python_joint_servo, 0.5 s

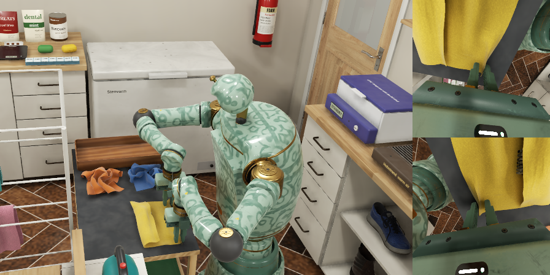R joints 96 16 -90 123 118 -113 53, 362 -16 13, 5 0 -100, 100 1 5, 17. L joints 99 53 -93 139 115 -106 31, 368 186 13, 4 0 -100, -100 0 -4, 12. Torso joints 217. Base. Camera 712 1371 1132, -28 -82 -50, -96 28 8
right.servo_j([1.682, 0.279, -1.574, 2.151, 2.054, -1.980, 0.933])
right.gripper.move(0.017)
left.servo_j([1.732, 0.919, -1.624, 2.433, 2.003, -1.854, 0.541])
left.gripper.move(0.012)
torso.move(0.217)
base.move(0.000, 0.000, 0.000)

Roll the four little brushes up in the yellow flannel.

right.servo_j([1.677, 0.286, -1.574, 2.146, 2.021, -1.983, 0.921])
right.gripper.move(0.004)
left.servo_j([1.724, 0.914, -1.622, 2.416, 1.980, -1.854, 0.521])
left.gripper.move(0.006)
